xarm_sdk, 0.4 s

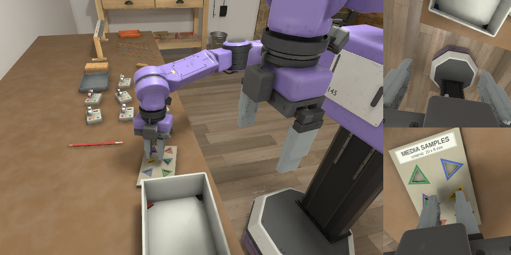R 679 -113 48, 5 8 -100, 89 -46 1, 24. L 562 168 299, 0 0 -100, 0 -100 0, 94. Camera 763 374 520, -29 -74 -61, -94 35 2
right.set_servo_cartesian([678.8, -113.4, 48.4, 179.6, -5.6, 62.4])
right.set_gripper_position(217)
left.set_servo_cartesian([562.4, 168.3, 299.5, 180.0, 0.0, 0.0])
left.set_gripper_position(850)

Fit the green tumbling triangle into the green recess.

right.set_servo_cartesian([649.1, -107.5, 42.1, 180.0, 0.1, 49.2])
left.set_servo_cartesian([562.5, 168.2, 299.5, 180.0, 0.0, 0.0])
